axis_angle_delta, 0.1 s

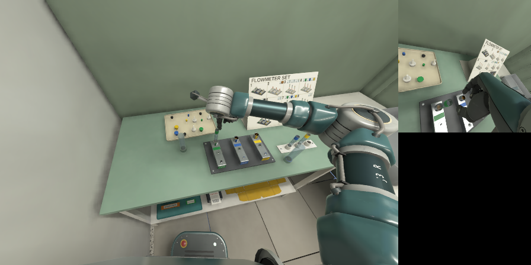R 541 -97 1046, 1 -1 -100, 84 -54 1, 17, tips 15 24 124, 16 69 125, 6 44 74, -10 41 66, -21 39 59. Base. Camera 131 0 1477, 64 1 -77, 2 -100 0

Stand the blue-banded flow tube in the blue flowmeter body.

position: 0.1 -5.3 1.5; rotation: 0.57 0.79 -0.23 0.1; gripper: 1.7; thumb: 0.0 0.0 0.0; index: 0.0 0.0 0.0; middle: 0.0 0.0 0.0; ring: 0.0 0.0 0.0; little: 0.0 0.0 0.0
base: 0.0 0.0 0.0
